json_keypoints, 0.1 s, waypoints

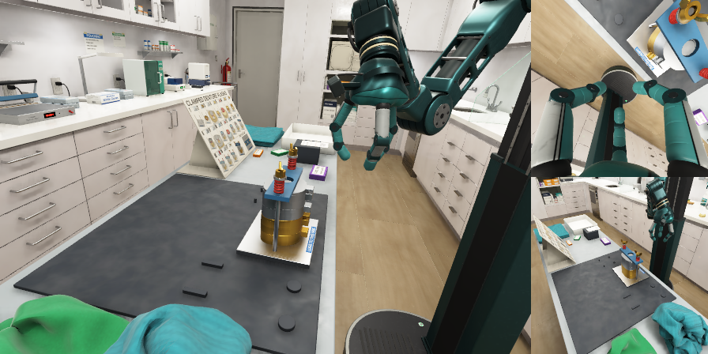R 405 309 1134, 0 -1 -100, 14 -99 1, 47, tips 0 -32 153, 27 16 152, -27 16 152. Base. Camera 522 826 1287, 10 -92 -38, -99 -13 5
{"arm": {"points": [405.1, 309.9, 1254.2, 400.0, 342.2, 1134.0, 409.3, 276.3, 1134.3], "thumb": [0.0, -31.5, 152.6], "index": [27.5, 15.9, 152.5], "middle": [-27.2, 15.7, 152.3]}, "base": [0.0, 0.0, 0.000]}

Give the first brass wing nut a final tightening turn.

{"done": true}
